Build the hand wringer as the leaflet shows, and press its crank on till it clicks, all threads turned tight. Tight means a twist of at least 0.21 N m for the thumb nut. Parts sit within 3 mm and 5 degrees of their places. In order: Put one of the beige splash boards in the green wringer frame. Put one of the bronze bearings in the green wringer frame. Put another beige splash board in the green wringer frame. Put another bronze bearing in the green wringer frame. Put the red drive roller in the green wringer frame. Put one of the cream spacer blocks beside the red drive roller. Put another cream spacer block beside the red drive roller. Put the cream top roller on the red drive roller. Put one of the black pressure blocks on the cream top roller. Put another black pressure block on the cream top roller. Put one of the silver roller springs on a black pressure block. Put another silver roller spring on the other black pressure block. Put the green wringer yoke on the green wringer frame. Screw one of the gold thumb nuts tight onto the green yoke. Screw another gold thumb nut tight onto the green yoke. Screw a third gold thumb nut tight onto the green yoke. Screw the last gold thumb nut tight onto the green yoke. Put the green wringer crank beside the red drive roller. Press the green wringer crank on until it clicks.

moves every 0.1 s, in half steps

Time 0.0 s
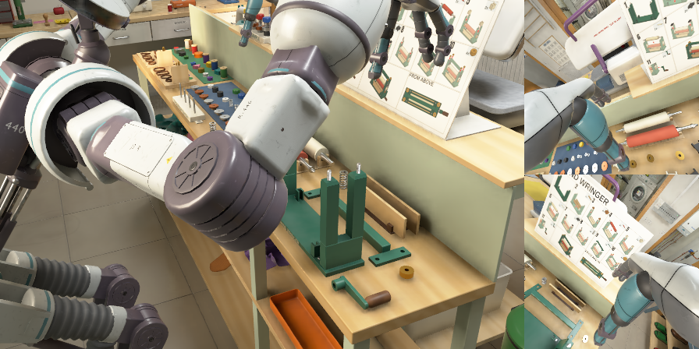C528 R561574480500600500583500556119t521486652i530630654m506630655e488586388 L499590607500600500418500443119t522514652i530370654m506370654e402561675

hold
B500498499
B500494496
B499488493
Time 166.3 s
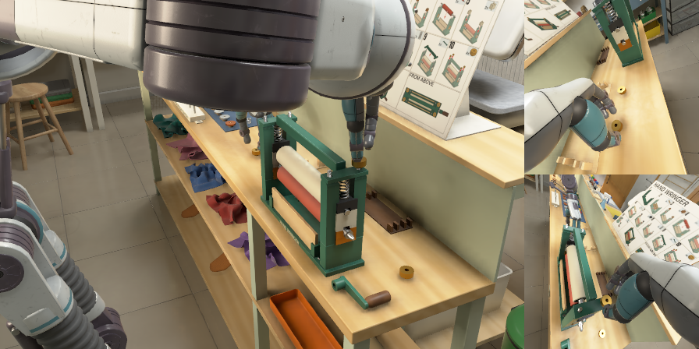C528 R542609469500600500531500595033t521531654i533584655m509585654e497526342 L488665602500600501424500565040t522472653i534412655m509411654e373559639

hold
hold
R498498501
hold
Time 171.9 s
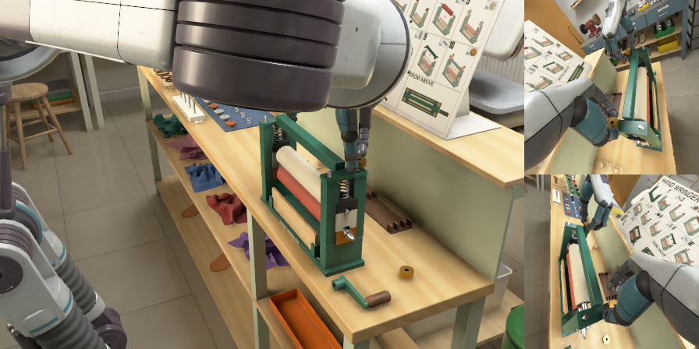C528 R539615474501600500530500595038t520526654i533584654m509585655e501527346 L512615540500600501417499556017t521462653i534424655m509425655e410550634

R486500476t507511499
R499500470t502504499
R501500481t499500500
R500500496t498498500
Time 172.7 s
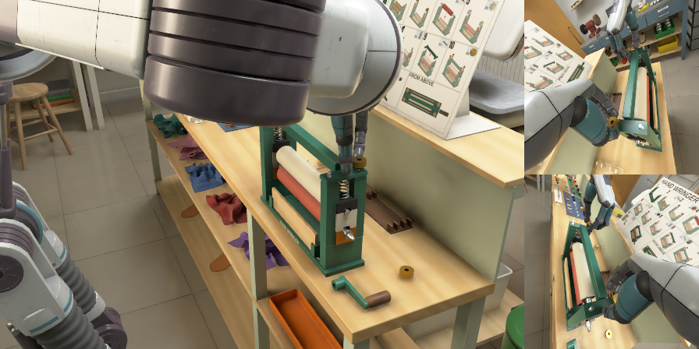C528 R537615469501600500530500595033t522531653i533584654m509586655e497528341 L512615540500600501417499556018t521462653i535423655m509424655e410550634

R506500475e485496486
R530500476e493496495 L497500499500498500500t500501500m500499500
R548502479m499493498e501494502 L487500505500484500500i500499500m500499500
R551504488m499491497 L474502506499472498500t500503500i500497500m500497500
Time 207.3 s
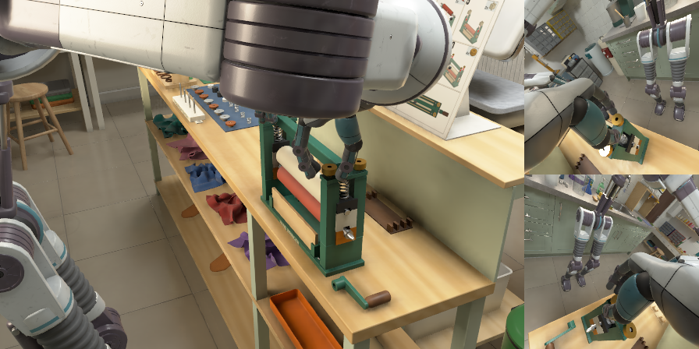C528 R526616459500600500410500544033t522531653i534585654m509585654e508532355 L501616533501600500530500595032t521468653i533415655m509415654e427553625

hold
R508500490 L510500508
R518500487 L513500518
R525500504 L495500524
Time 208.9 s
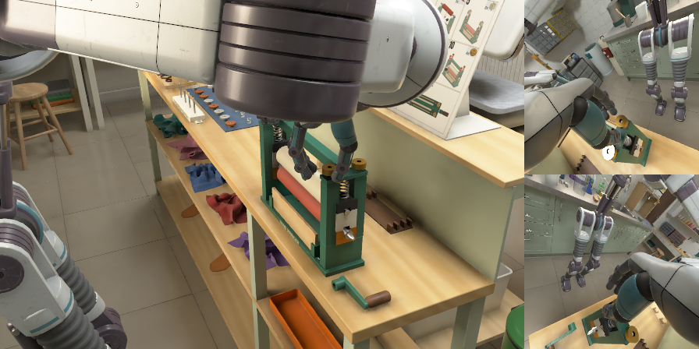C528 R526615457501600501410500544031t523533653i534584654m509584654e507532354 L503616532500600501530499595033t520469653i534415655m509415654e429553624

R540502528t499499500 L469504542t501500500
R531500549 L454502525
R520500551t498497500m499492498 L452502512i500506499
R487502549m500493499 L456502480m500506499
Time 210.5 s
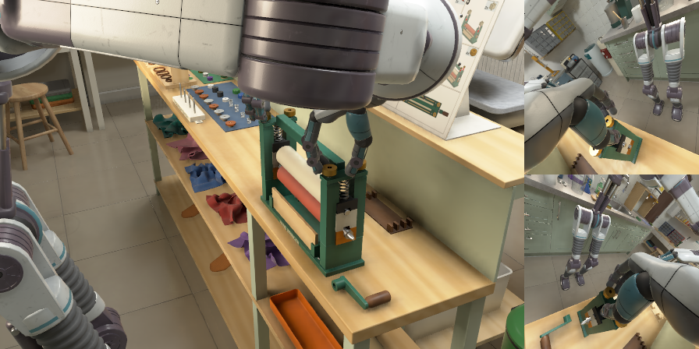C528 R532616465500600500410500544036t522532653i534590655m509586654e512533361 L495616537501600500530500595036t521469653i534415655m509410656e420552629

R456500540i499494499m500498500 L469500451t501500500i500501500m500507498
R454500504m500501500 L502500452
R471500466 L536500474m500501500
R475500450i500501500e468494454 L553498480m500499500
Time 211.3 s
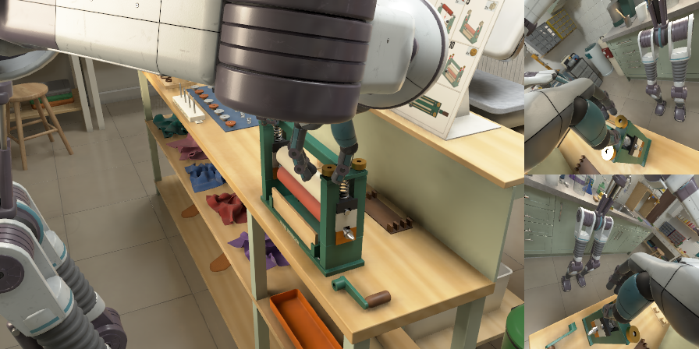C528 R526616457501600501410500544032t523533653i534585654m509585655e507532354 L503616532500600500530499595033t520469653i534416655m509415654e428553624

R539500531t499499500 L469504542t501500500
R529500550m500496499 L453504527t502501500e457494525
R524500549m499492498 L456502516e459490522
R503500533i499497500m500493498 L470502497i500503499m500506499
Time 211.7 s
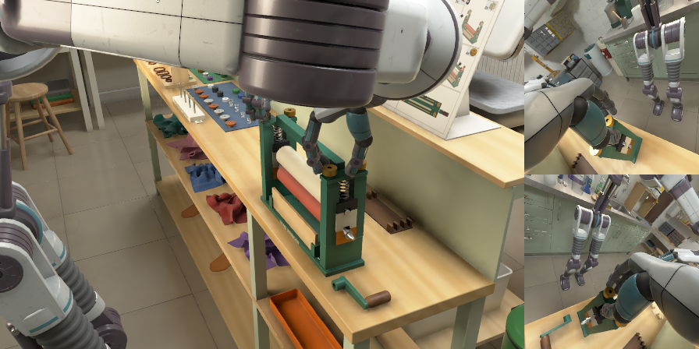C528 R532616464500600500410500544035t522532653i535590655m509585655e512532361 L495616537501600500530500595036t521468653i534415655m509409656e420552629

R486500515i499493500m500499500 L487502482i500501500m500509498
R483502503t499499500i499494499 L499502482i500499500
Ri500498499 L501500490i500499500
Ri500501500m500501500 Lm500499500
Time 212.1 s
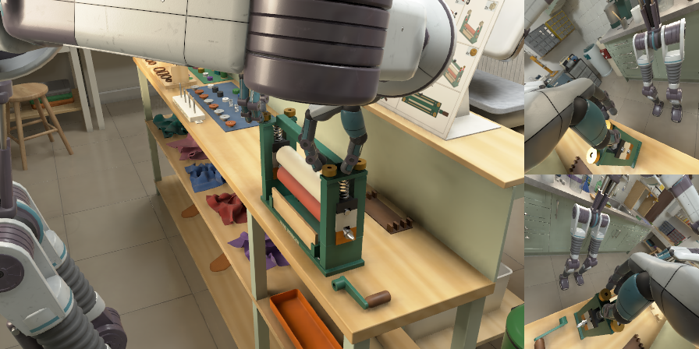C528 R530616466500600500410500544032t521531653i533583654m509584654e512532362 L494616535501600500530500595032t521468653i534415654m509417654e421553629

hold
hold
hold
R503500501
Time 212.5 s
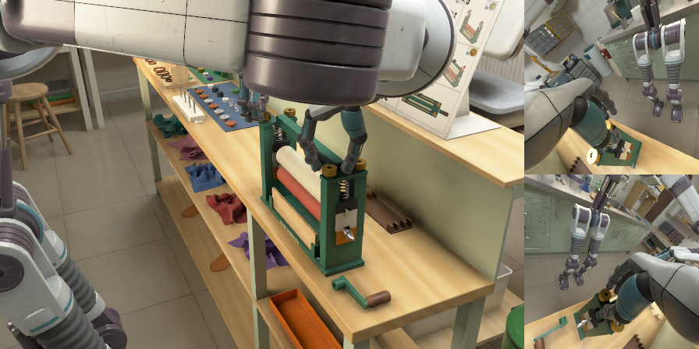C528 R530616466500600500410500544033t521531653i534585655m509585654e512532362 L494616535501600500530500595032t521468653i534415654m509416654e421553629

L503500501
hold
R500502500
hold
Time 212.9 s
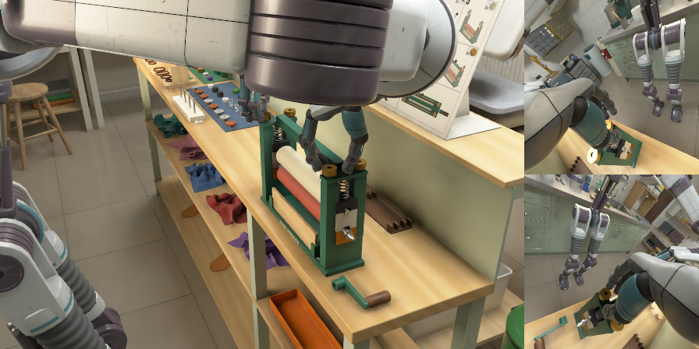C528 R530616466500600500410500544033t521531653i534585655m509585654e512533362 L494616535501600500530500595032t521468653i534415654m509416654e421553628

hold
R484500516 L486500480
R470500524 L480500466
R469500502 L501502469
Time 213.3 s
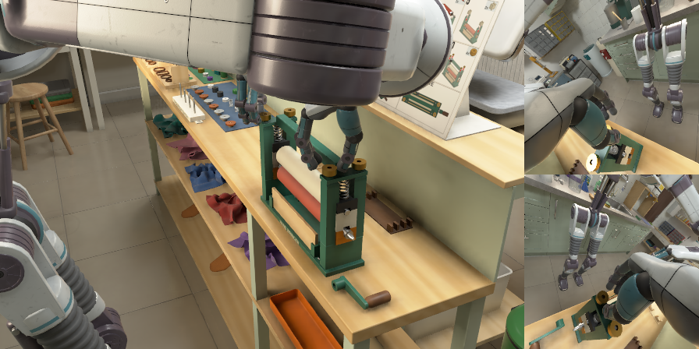C528 R528616468500600500410500544033t521531653i534585655m509585654e513533363 L492616532500600500530500595032t521469653i534415654m509416654e421553628

R479498468e479492468 L536500486
R475500450t501504500 L554498482
R474500448t507505500 L556498477t494497499
R503502450t510511500 L541500503t493493499e525496488
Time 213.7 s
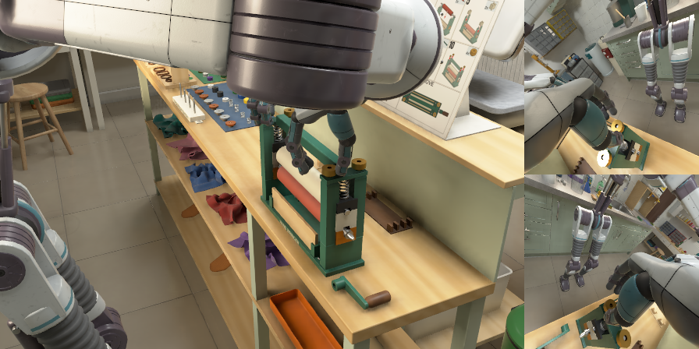C528 R523616462501600500410501544043t516522654i534585655m509585654e508532356 L500616529500600500530500595038t523474654i534415654m509416654e429554624

R539500463t509514499 L523498542t496493499e493492509
R552498497t503505499 L494496557t500498500e468490521
R540500532t499500500 L467502543t502501500e459496524
R531500549t497497500 L453504527i500502500
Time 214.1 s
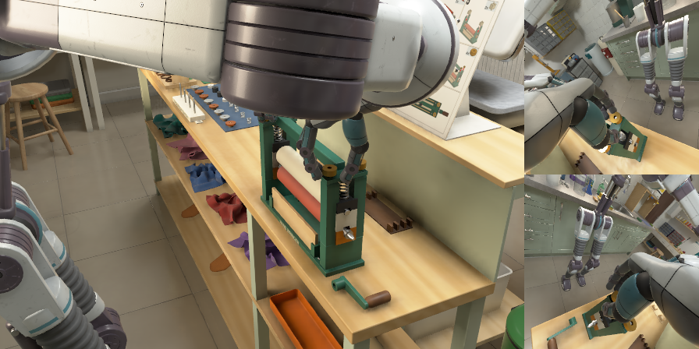C528 R530616460500600501410500544034t524534653i534585655m510592656e509532357 L500616536501600500530500595034t520468653i534411655m509415654e425552626

R520502551m499491498 L453504514i499506499
R488500547e519496528 L457502479
R458500539i499493499m500499500e508494514 L469502451i500501500m501508499
R455500503e492496486 L502502452
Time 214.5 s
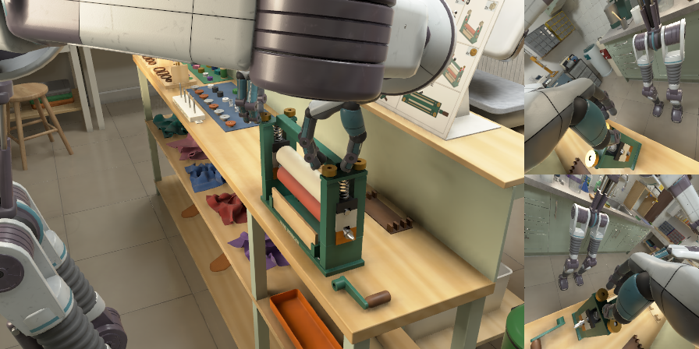C528 R528616469500600500410500544033t521531653i534585655m509583654e514532363 L492616533501600500530500595033t521469653i533416654m509415654e421553629

R471500466i500499499e476498463 L536498474m500501500
R475502450t500503500i500501500m500501500 L553500480m500499500
R472500449t507505500 L554498478t494497500
R502502452t510511500 L541500506t492493499
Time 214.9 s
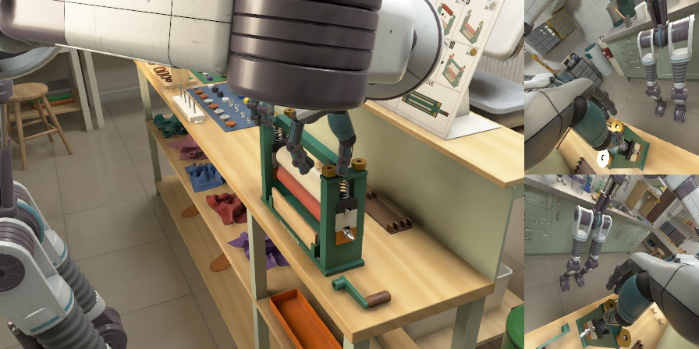C528 R523616462501600500410501544042t517522654i534585655m509585654e508532356 L500616529500600500530500595038t523474654i534416654m509416654e429554624

R539500463t508513499 L524498544t496492499e492494507
R552498497t502505499 L494498557t500498500e470490520
R539500531t499499500 L469502542e460494523
R531502549m499495499 L452504526t502501500e457498525
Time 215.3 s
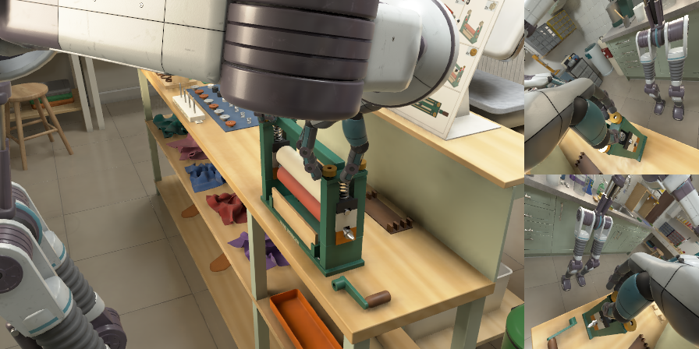C528 R530616459500600501410499544034t523534653i534585655m510592656e509533357 L500616536501600500530500595034t520468653i534411655m509415655e425553627

R521502552t498498500m499492498 L454502513e461496521
R489502548t499499500m499493498 L456504480i500504499e482500508
R458500539i499493499m500499500 L469500451i500501500m500507498e507502496
R455500503 L502500452
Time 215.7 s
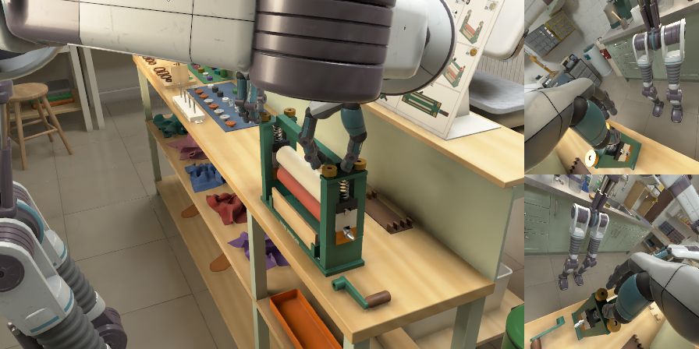C528 R528616469500600500410500544033t522532653i534585655m509583654e513533363 L492616533501600500530500595032t521468653i534416654m509415654e421552629

R471500466i500499500 L536500474i500499500m500501500
R475498450m500501500e468492454 L553498480m500499500
R472502449t506505500i500501500 L553500476t493498499
R503500454t509511499 L533498497t492493499
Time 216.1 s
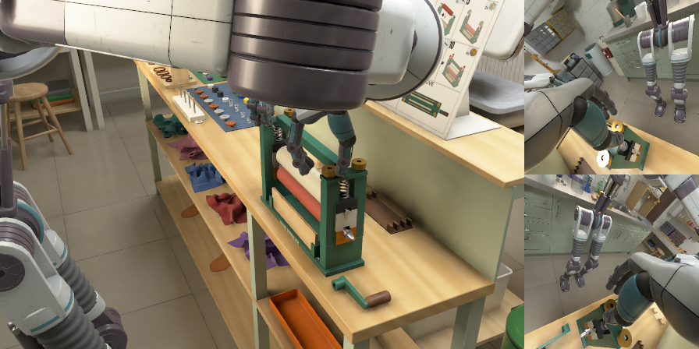C528 R523616462501600500410501544042t518523654i534584655m509585654e508532356 L500616529500600500530500595038t523474654i534415654m509415654e429553624

R539502463t506513499 L510500524t496492499
R552498497t502504499 L500498532t499497500
R539500531t499499500 Lt501500500
R531502549e531496545 Lt502501500
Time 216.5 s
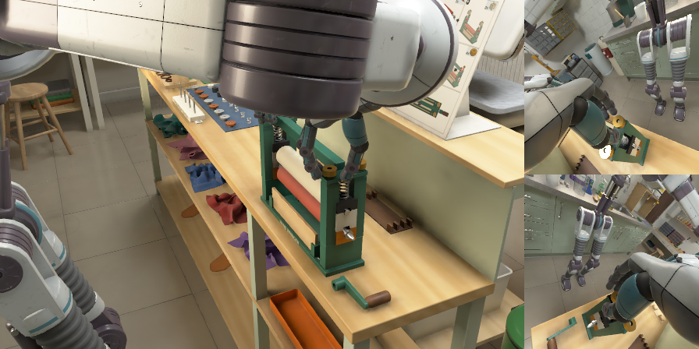C528 R530616460500600501410500544034t523533653i534585655m510591656e509533357 L501616532501600500530500595032t520467653i534415654m509415654e428554625

R525502546m499492498 L504502502
R505500532
R488500514i498493499m500499500
R486500504i498493499
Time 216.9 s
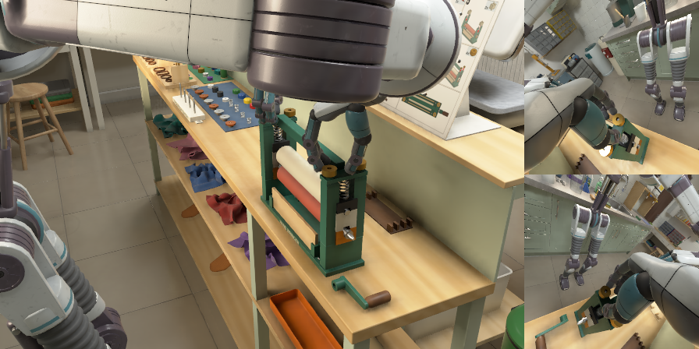C528 R531616466500600500410500544033t522532653i534586655m509584654e513532363 L502616532500600500530500595033t521468653i534415654m509415654e428554625

R491500501
Ri500499500
R500500500i501501500
Ri501502500
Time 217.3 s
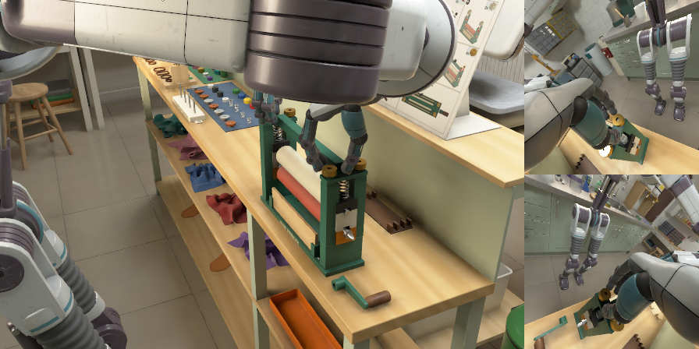C528 R530616467500600500410500544032t522532653i533583655m509584654e513532362 L501616533501600500530500595033t521468653i534415654m509415654e427554625

hold
R491500508 L505500504
R476500523 L513500513
R470500515 L506500522
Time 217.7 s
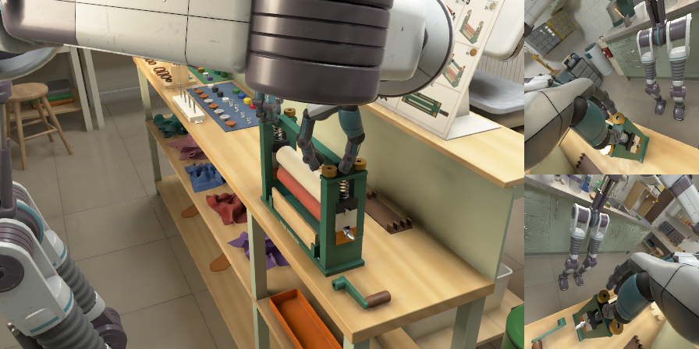C528 R528616468500600500410500544032t522532653i534585654m509584654e513533363 L503616533501600500530500595033t521468653i534415654m509415654e428554625

R476500484 L482500525e477492516
R477500458e474494460 L459500524e461490525
R468500449e468494454 L447500520i499508499e457494525
R482500453t508505500e472496461 L449500495i499510499e470498515
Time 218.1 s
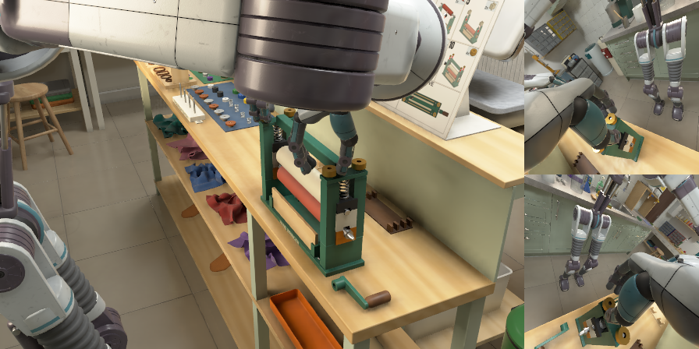C528 R524616463501600501410500544042t513523653i534585654m509584654e509532357 L497616537501600500530500596037t521468653i534413655m509409655e422552628

R520500458t511511500e485500479 L454502462i499505500m500507499
R552498481e503500505 L482500450i500500501m500506499
R553502511t500501500e520500526 L525502467i500498500m500501500
R538502538t498499500 L545500497498492501500i500499500
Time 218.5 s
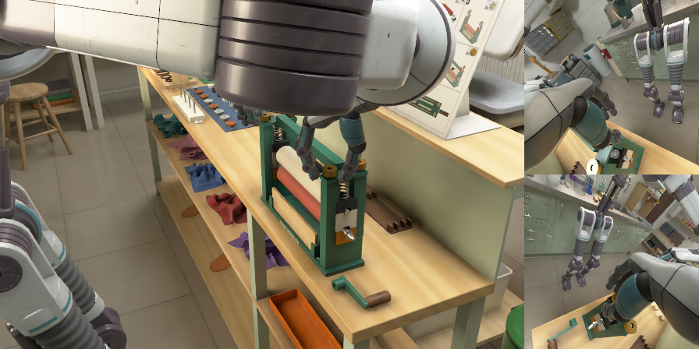C528 R529615459500600501410500544035t524533653i534585654m510591656e509532356 L493616530501600501530499595033t526470653i533417655m509416654e423553627

R530504552 L535502521498476501500t495498500m500500501
R506500550m499492498 L520500526498466501500t491495499m500501500
R469498546i498493499m500497499 L506500515500462500500t494496500m500501500
R450500522i498494499m500499500 L499502503499462498500t499497500i500504500m500503500e462490518
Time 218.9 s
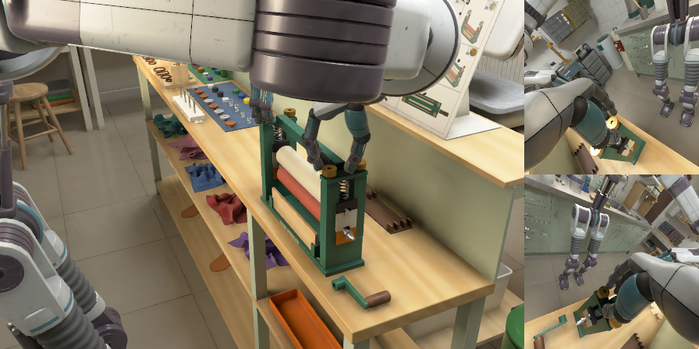C528 R530616468500600500410500544033t522532653i534585655m509584654e513533363 L498616534500600500510500600030t520467653i533416655m509416655e420553629

R462500483i500499500 L497500499499460498500t501496500i500505500m500505500
R489498462500492500500t500502499 L498498501499468498500t502495500i500506500m500505500
R513502462501476502500t504509498i500498499m500498499e500496500 Li500506500m500506500
R520504479501464502500t505506500i500499500m500499500 L500502500500504500500t501496500i501500500m500501500
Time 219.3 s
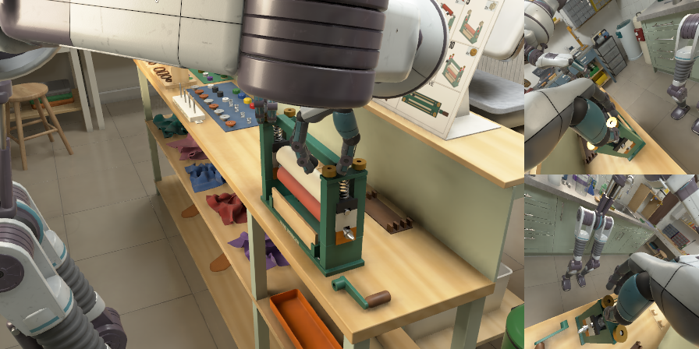C528 R526616464501600501407500537034t518529653i534584654m509584654e512532361 L497616534500600500488500599021t521463653i533423655m509421655e414551632

R515502494500460500500t505505500 L501502502500524500500t501494499i500503499m500503499
R504500502497458499500t501500501i500501501m500501501 L501502502500536500500t502478493i498510496m499510495
R501498502497458499500t500499500m500501500 L500500500500540500500t503465486i497518494m499517492
R501500502498458501500t499502500i500497500m500497500e522494538 L502500499500540500500t503465485i497519493m499518492
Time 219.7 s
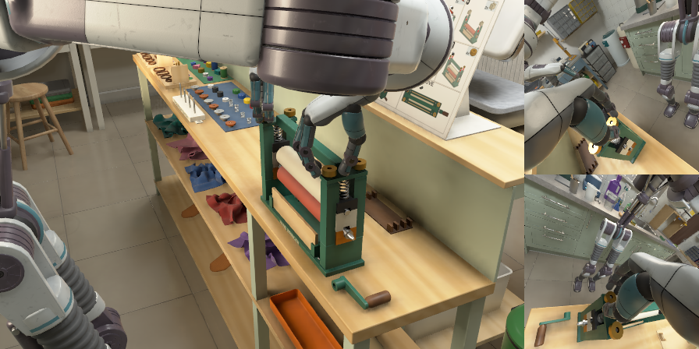C528 R528616463500600501400500509030t522533653i534584655m509584655e516532367 L498617534500600500509500600016t522460653i533424654m509422654e419553630

R500502500500458500500t499505500i500494500m500495500 L502500499500540500500t502469487i498517494m499517493e540498481
R500502500499466498500m500495500 L502500499503540501500t502472490i498515495m499515494
Rt500504500i500495500m500495500 L502498499503540501500t502468487i497517494m499517493
R500500500498504501500t500504500i500499500m500495500 L501500497500542500500t503469488m500516493
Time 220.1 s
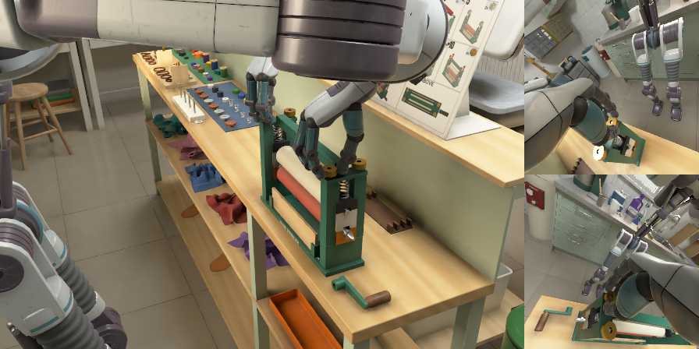C528 R528616463501600501401501487021t522537653i534579655m509579655e518531372 L498617534500600500537500593015t521459653i534425654m508424654e426553626

R502500499498522501500t500507498i499495498m500497498 L501500497500542500500t503468487
R502502499500536500500t502521493i498489496m499491495 L501500497503540501500t504464485i496518493m500517492
R501500497500540500500t503528489i498485495m499488494e482500466 L501500497503540501500t504463484i496519493m500518492e540492477
R499500498502540499500t505528489i498485495m499487494 L501500497501532502500
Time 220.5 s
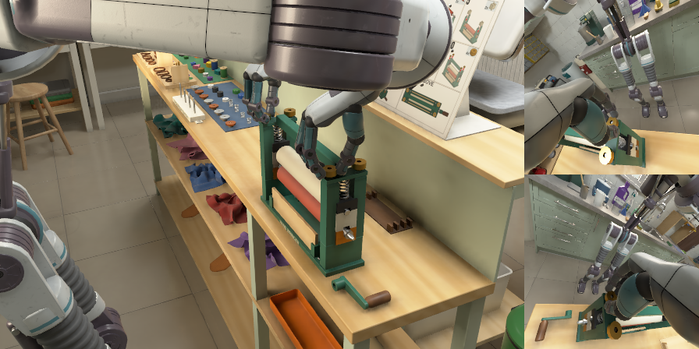C528 R528616463500600500400500504017t520540653i534577654m509577654e516532368 L498617534500600500559500581015t521460653i534425654m508424654e434553621

R497500499502540499500t507531487i497483494m499485493 Lt504463483
R498498501503542501500t509534485i496482493m499483492
R498498501501542502500t509536484i496482493m499482492e477498465
R500498500500542500500
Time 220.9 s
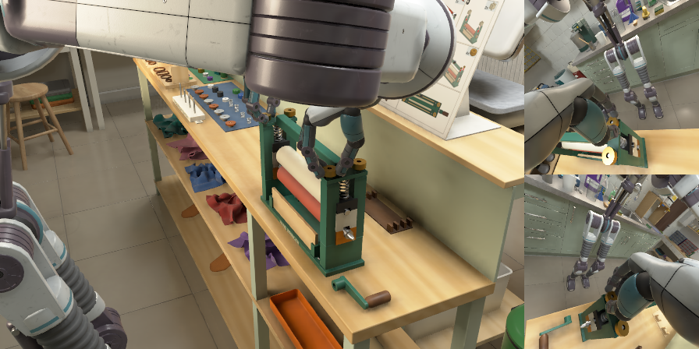C528 R528617463500600500406500535015t517541652i534576654m508577654e512533361 L498617534500600500567500574015t522460652i534424655m509424654e436553620

R498498501502540499500t511536484
R498498501502542499500
R500498500502542499500
R501498502502534499500
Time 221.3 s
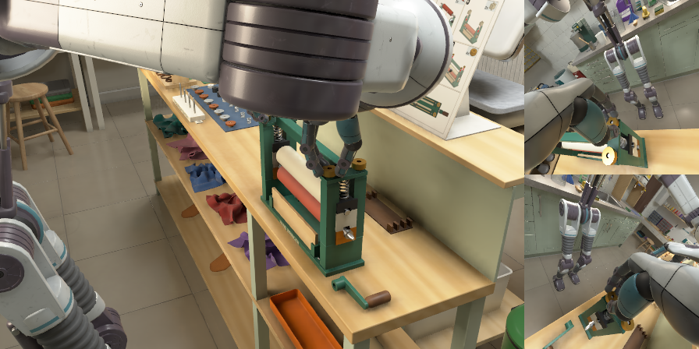C528 R528616462500600500420500560015t515542652i534575654m508578654e507533354 L498617534500600500567500574015t522460652i534424655m509424654e436553620

R501498502502518499500t515536484i496482493m499481491
hold
hold
Rt517537484i496482493 L500500500
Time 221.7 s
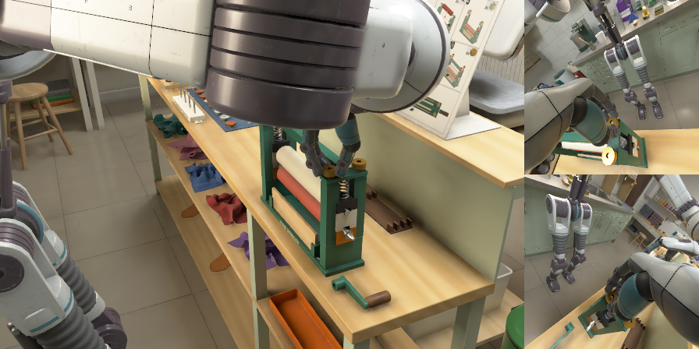C528 R528616462500600500424500565015t514542652i534575654m508578654e506533352 L498617534500600500567500574015t522460652i534424655m509424654e436553620

hold
Rt518537484
Lt502463484i497520492
hold
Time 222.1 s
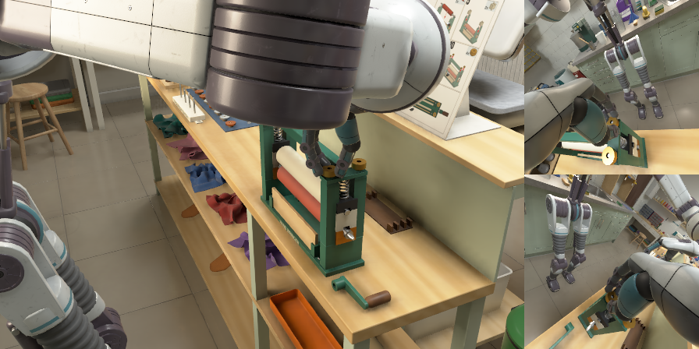C528 R528616462500600500424500565015t515541652i534575654m508578654e506533352 L498617534500600500567500574015t522460652i535425654m509424654e436553620

Rt519537484i496481493
hold
hold
R500500500t514527490i497486495m500486494 Lt501473490i496513495m499513494
R500500500500500500500t504508498i499496499m500496499 Lt500492498i499504499m500504499
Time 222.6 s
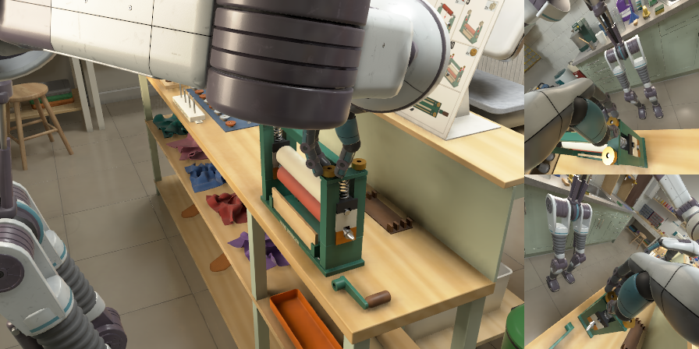C528 R528616462500600501424500565015t516541652i535575654m508578654e506533352 L498617534500600500567500574015t522460653i535425654m509424654e436553620

Rt499500500i500501500m500501500 L497498499t500501500i500499500m500499500
Rt500499500
Ri500501500m500501500 L500498500i500499500
R499498498t501500500i499501500 L500498500500498500500t500499500i500499500m500499500
R499482498t501497500i499503500m500503500 L500498500500484500500t500502500i500497500m500497500
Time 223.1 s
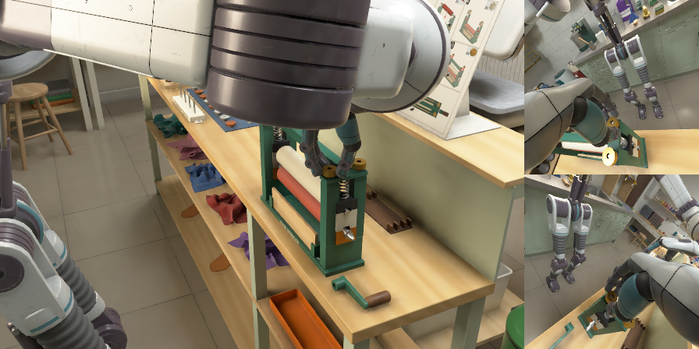C528 R528616462500600500424500565020t514539652i535578654m508580654e506533352 L498616534500600500567500574019t522463653i535423655m509422654e436553620

R500464500t504492500i499507500m500507500 L498498501500468500500t500506500i499492500m500492500
R498458501t505492501i499508500m500508500 L498498501499454498500t500508500i499491500m500492500
R497466499t505495501i500504500m501504500 L497498502499450498500t500505500i499495500m500496500e453498530
R498482501t503499501m501499500 L497500502500456500500t500501500i499499500
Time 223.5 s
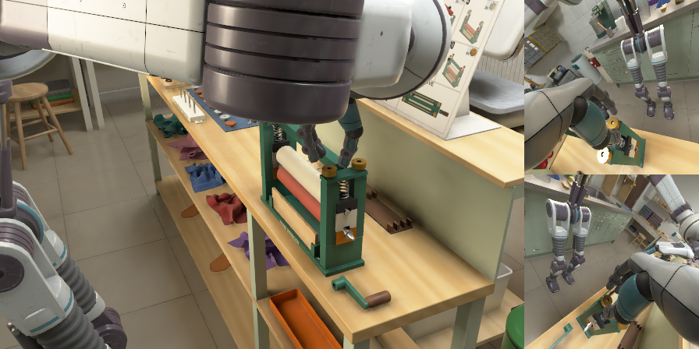C528 R528609462500600501424500565035t519531653i534585655m508587655e505531351 L498616534500600500543500590035t521470653i535415655m509414654e428553624

Ri500499500m501497500 L500500500500470500500m500501500
Rt501501500 L502502499499484498500
Rm500499500
hold
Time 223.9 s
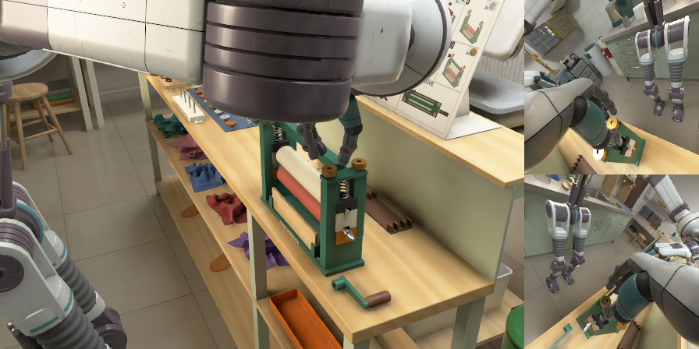C528 R528609462500600500424500565033t521532653i534585655m509585655e505531351 L498616534500600500530499596033t522469653i534415655m509415654e424553627

hold
hold
Rt500495501i499506502m499495497
Rt500482502i496521503m498480483
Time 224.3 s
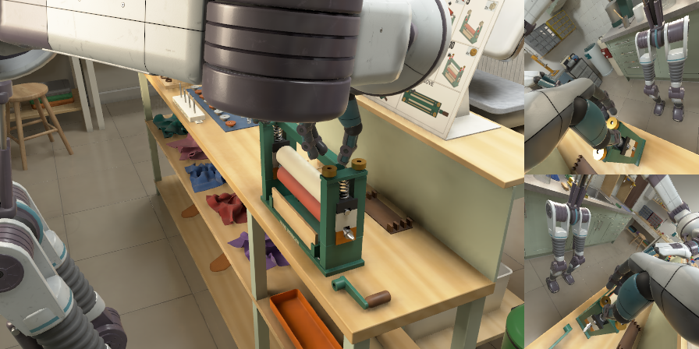C528 R528608462500600500424500565035t521529654i533588656m509581652e505531351 L498616534501600500530500595033t522469653i534415655m509415654e424553627

Rt500467502i492534501m498471462
Rt501465499i493535497m500478450
Rt501472496i493524495m501491459
Ri495511496m501498481
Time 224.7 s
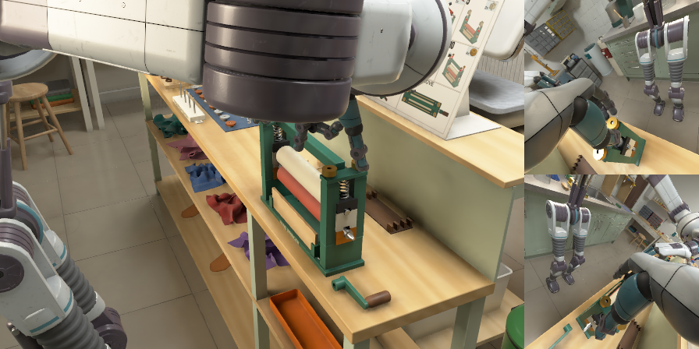C528 R528609462500600500424500565080t522491653i524627654m508555598e505531351 L498616534501600500530500595033t522469653i534415655m509415654e424553627

Rt500493498m501499493
Rm500500496
hold
R501500497498500501500t500502501i499491502 L498500497
